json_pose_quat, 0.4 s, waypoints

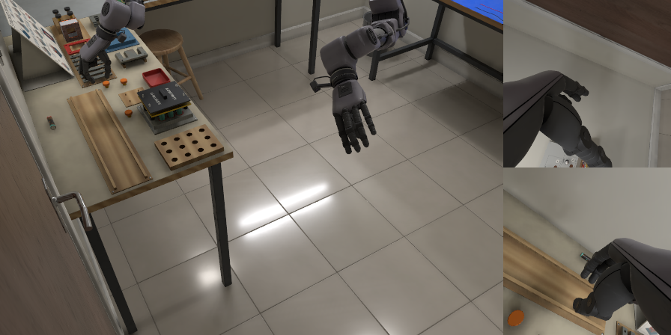R 250 -555 951, 0 0 -100, 73 -68 0, 34, tips 15 23 125, 23 71 126, 5 71 125, -11 40 66, -27 38 59. L 481 331 1079, 34 53 -78, -92 2 -39, 96, tips 15 12 123, 26 -105 124, 5 -106 125, -16 -106 122, -40 -102 103. Base. Camera 1337 385 1778, -68 -25 -69, -33 94 -2
{"right": {"position": [0.250, -0.555, 0.951], "rotation": [0.001, -0.918, -0.397, 0.002], "gripper": 0.034, "thumb": [0.015, 0.023, 0.125], "index": [0.023, 0.071, 0.126], "middle": [0.005, 0.071, 0.125], "ring": [-0.011, 0.040, 0.066], "little": [-0.027, 0.038, 0.059]}, "left": {"position": [0.481, 0.331, 1.079], "rotation": [0.328, -0.698, 0.635, 0.056], "gripper": 0.096, "thumb": [0.015, 0.012, 0.123], "index": [0.026, -0.105, 0.124], "middle": [0.005, -0.106, 0.125], "ring": [-0.016, -0.106, 0.122], "little": [-0.040, -0.102, 0.103]}, "base": [0.000, 0.000, 0.000]}

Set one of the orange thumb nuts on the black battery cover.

{"right": {"position": [0.250, -0.553, 0.950], "rotation": [0.001, -0.916, -0.402, 0.000], "thumb": [0.015, 0.022, 0.125], "middle": [0.005, 0.070, 0.125], "little": [-0.028, 0.037, 0.059]}, "left": {"position": [0.480, 0.332, 1.080], "rotation": [0.326, -0.697, 0.636, 0.057]}, "base": [-0.071, 0.061, 0.003]}
